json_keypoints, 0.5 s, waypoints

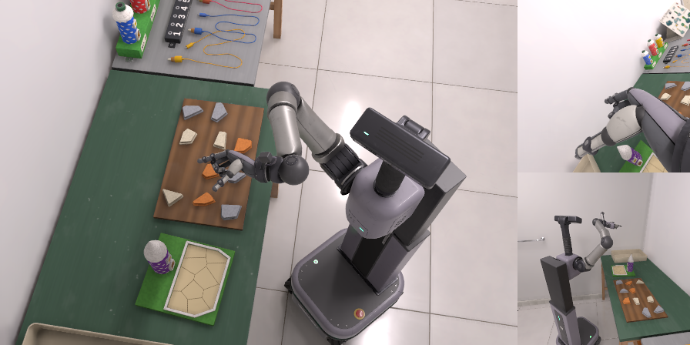R 461 -230 1489, 98 -17 -9, -19 -95 -26, 60, tips 13 -11 103, 13 87 104, 5 37 65, -8 33 59. Base. Camera 700 300 2614, -26 -37 -89, -80 60 -1
{"arm": {"points": [343.7, -209.4, 1499.4, 469.1, -192.4, 1499.0, 453.7, -268.2, 1478.2], "thumb": [12.7, -10.5, 103.2], "index": [12.5, 87.3, 104.4], "middle": [5.0, 37.0, 65.3], "ring": [-8.4, 33.2, 58.7]}, "base": [0.0, 0.0, 0.000]}

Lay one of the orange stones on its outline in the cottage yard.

{"arm": {"points": [363.5, -207.7, 1481.1, 488.4, -188.6, 1475.4, 473.7, -265.6, 1458.6], "thumb": [12.5, -10.3, 103.3], "index": [12.4, 89.0, 104.2], "middle": [4.8, 36.8, 62.3], "ring": [-8.5, 34.0, 55.5]}, "base": [0.2, 0.1, 0.001]}
